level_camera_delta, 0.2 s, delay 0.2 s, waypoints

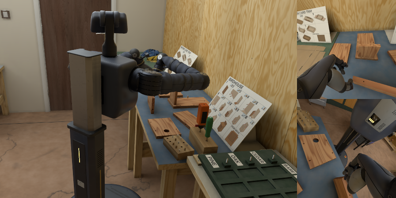R 68 583 1455, 11 99 6, -69 12 -71, 0, tips 21 44 80, 18 47 124, 6 44 74, -10 40 66, -23 38 59. L 44 584 1684, 15 91 -38, -72 -16 -67, 32, tips 17 -23 121, 18 -83 129, 4 -57 112, -10 -40 66, -22 -39 60. Base. Camera 723, 2 39 92, 100 -6 0

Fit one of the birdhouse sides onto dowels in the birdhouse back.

R500500500500500501500t501500501i500500500m500500500r500500500l500500500 L500500500500501502564t498534503i505478496m501454513r500501501l500500501 B500500500
